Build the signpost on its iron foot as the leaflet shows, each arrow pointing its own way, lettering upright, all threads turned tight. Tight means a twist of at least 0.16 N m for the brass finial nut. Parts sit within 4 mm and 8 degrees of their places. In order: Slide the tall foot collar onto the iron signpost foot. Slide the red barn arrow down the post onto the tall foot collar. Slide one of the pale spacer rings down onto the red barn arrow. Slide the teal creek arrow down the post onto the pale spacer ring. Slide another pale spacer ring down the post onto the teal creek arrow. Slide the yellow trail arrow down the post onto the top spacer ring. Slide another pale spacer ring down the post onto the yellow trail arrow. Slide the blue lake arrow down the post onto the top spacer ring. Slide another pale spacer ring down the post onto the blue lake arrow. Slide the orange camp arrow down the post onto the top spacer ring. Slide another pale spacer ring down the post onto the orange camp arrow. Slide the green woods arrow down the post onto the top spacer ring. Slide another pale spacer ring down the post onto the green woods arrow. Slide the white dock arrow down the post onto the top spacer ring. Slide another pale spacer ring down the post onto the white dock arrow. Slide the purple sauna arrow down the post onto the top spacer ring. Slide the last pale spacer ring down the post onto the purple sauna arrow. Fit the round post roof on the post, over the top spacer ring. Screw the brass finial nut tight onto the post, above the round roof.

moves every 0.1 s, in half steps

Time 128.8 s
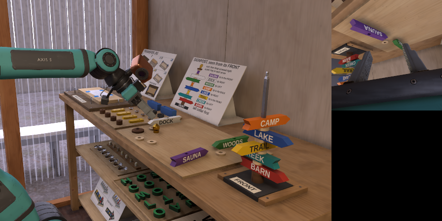C515 R489581532567574511484500599060

R460534583499510502500
R459536585499510502500
R454542589501510503500
R451548597501510503500
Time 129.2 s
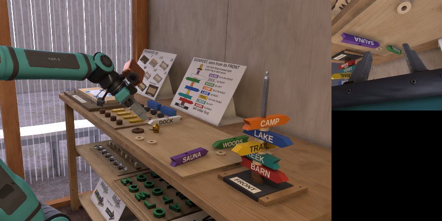C515 R482587546567574506490500600060

R446556604501510503500
R444564607499508502500
R450570599499506502500
R466574577
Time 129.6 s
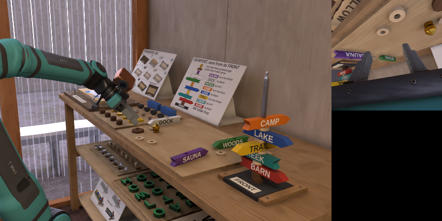C515 R473596563568574503495500600060

R482562551
R492540525
R495516509
hold
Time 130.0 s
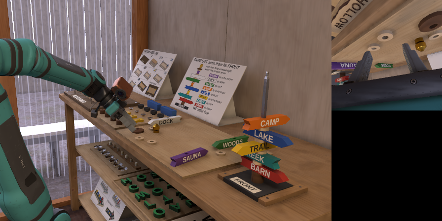C515 R471605569567574503496500600060

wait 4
R501498498
hold
hold
R499498497
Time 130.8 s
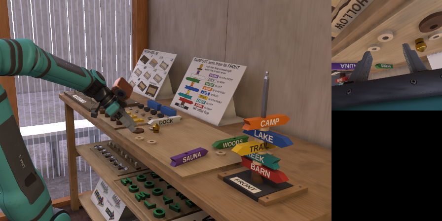C515 R471605569567574503496500600060

hold
hold
R513520498
R527542500
R535556501
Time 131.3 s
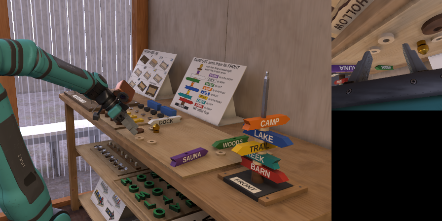C515 R473607569567574503496500600060

R534552500
R521532498
hold
R501502498
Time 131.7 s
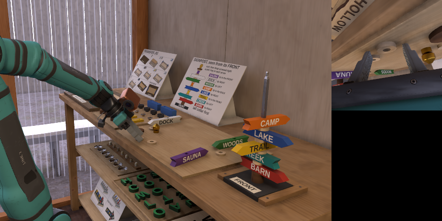C515 R477614569567574503496500600060

hold
hold
hold
R498498499500500500460
R498498499500500500460
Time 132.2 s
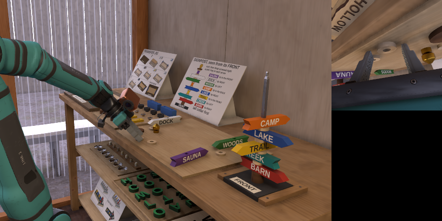C515 R477615569567574503496500600045

R498498499500500500460
R498498499500500500490
R501482496500500500490
R507456492502500501490
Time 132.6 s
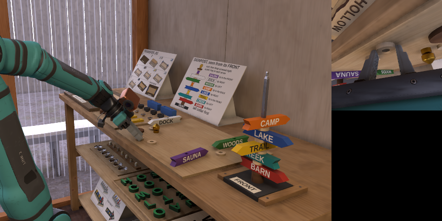C515 R477614569567574503496500600035

R519424481
R532396464
R551382447
R564376433501498498500
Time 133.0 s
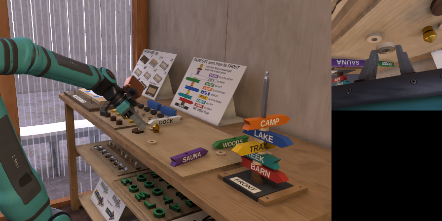C515 R482600564566575503496499600035

R577380422
R583386416499498497500
R588392412499498497500
R590396409499498497500
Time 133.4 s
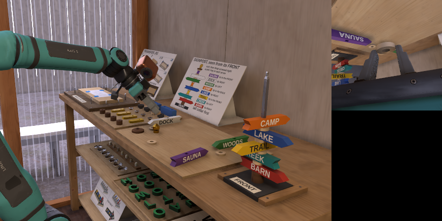C515 R495581552566575505494499600035

R593400406499496497500
R594404405
R598408404499496497500
R599410403
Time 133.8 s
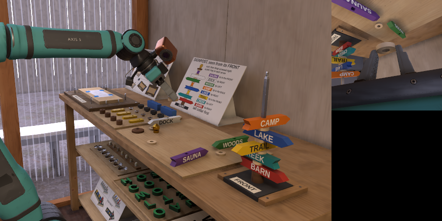C515 R510566537566575506491499600035

R600412402499498497500
R602414401499498497500
R603418399499498497500
R604420398499498497500
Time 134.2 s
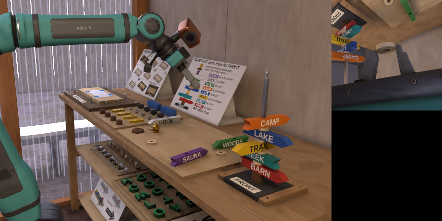C515 R527551521566575508489499599035

R604422396499498497500
R605426394499496497500
R605428394
R606434393498498499500
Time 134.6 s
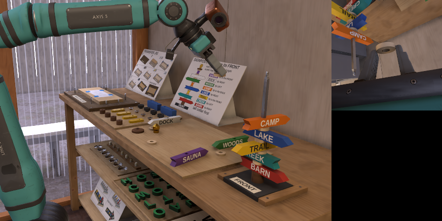C515 R544539504566574509487499599035

R607440394498498499500
R606450393
R598464401
R583482417
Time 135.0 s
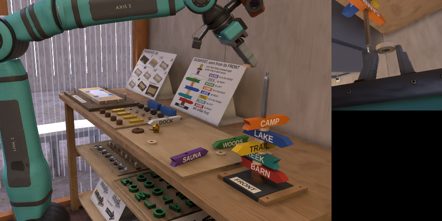C515 R562530487566575510485500599035

R558494438
R531500466
hold
hold
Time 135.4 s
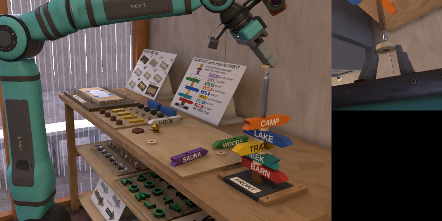C515 R569530479566574510486500599035

hold
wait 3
R497496503
hold
hold
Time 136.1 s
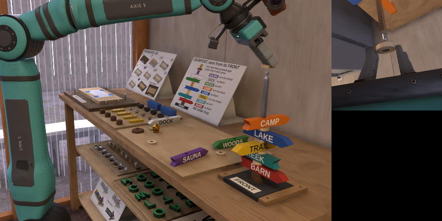C515 R569530479566574509486500599035

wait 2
R495506502
R497516503
R497528503
R497534501
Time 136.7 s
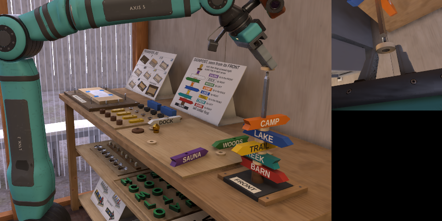C515 R569532479566574509486500599035

R497540501
R496544500
R496552500
R496560498
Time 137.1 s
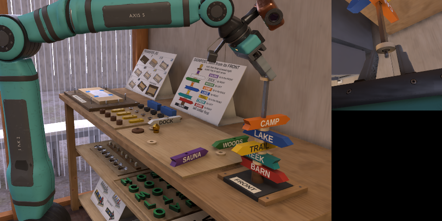C515 R569540479566574509486500599035

R498570499
R498578499
R497586501
R496588500
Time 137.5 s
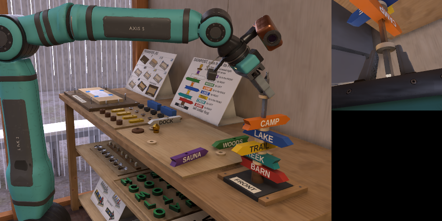C515 R569553479566574509486500599035

R496578500
R496562500
R496536500
hold
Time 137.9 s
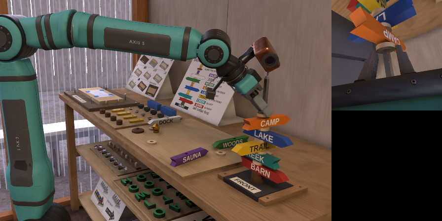C515 R569565479566574509486500599035

hold
hold
R497498501500500500523
hold
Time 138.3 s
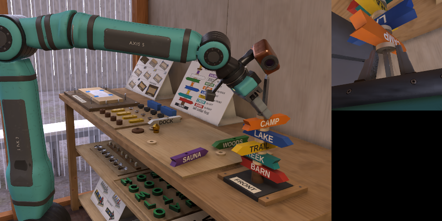C515 R569565479566574509486500599036

hold
hold
R494492499
R471472501
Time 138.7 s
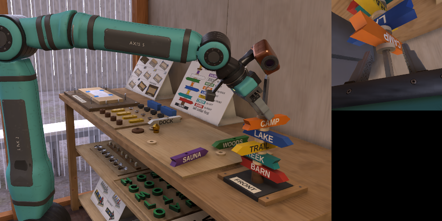C515 R569565479566574509486500599058

R444448504
R406436524500496500500
R385444548501494503500
R385478583499488506500
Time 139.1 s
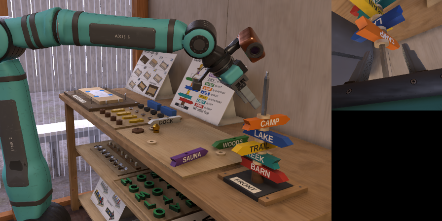C515 R557557482566575510484500599058

R398514609498482510500
R422548627497478512500
R445570636497474514491
R469586638497474514500
